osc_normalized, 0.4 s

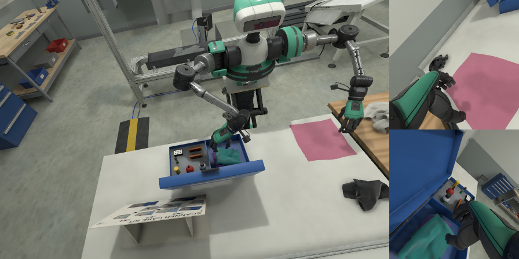R 492 -280 978, 1 -1 -100, 5 -100 1, 40, tips 15 19 124, 21 74 125, 4 74 125, -13 75 122, -28 77 109. L 462 360 953, 1 -1 -100, -91 41 -1, 72, tips 15 -3 125, 21 -90 126, 4 -90 125, -12 -91 122, -27 -89 109. Base. Camera 974 -364 1781, -62 -4 -78, 12 98 -14

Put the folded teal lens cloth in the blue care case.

[0.045, -0.049, -0.118, -0.019, 0.001, -0.162, 0.04, 0.000, 0.000, 0.000, 0.000, 0.000, 0.000, 0.000, 0.000, 0.000, 0.000, 0.000, 0.000, 0.000, 0.000, 0.000, 0.000, 0.000, 0.000, 0.000, 0.000, 0.000, -0.52, 0.000, 0.000, 0.000, 0.000, 0.000, 0.000, 0.000, 0.000, 0.000, 0.000, 0.000, 0.000, 0.000, 0.000, 0.000, 0.000, 0.000, 0.000]
